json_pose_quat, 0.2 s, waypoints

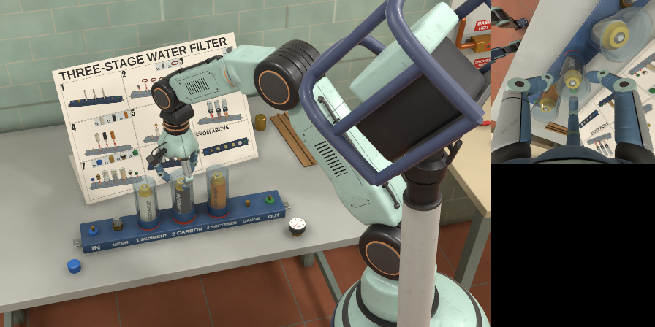R 510 -190 166, -1 1 -100, 67 -74 -1, 48, tips 0 -32 146, 28 16 146, -28 17 146. Base. Camera -3 930 1266, 22 -72 -65, -95 -30 1
{"arm": {"position": [0.510, -0.190, 0.166], "rotation": [0.004, -0.932, -0.362, 0.003], "gripper": 0.048, "thumb": [0.000, -0.032, 0.146], "index": [0.028, 0.016, 0.146], "middle": [-0.028, 0.017, 0.146]}, "base": [0.000, 0.000, 0.000]}

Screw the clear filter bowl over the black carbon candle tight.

{"arm": {"position": [0.509, -0.190, 0.166], "rotation": [0.002, -0.990, -0.142, 0.003], "gripper": 0.033, "thumb": [0.000, -0.017, 0.141], "index": [0.009, 0.005, 0.138], "middle": [-0.010, 0.004, 0.138]}}
